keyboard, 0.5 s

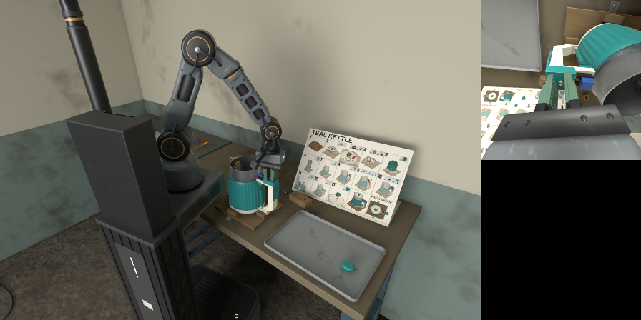R 83 528 848, 0 100 0, -89 0 45, 15. Base. Camera 736, -3 47 88, 100 6 0

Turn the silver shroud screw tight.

> r1 x14
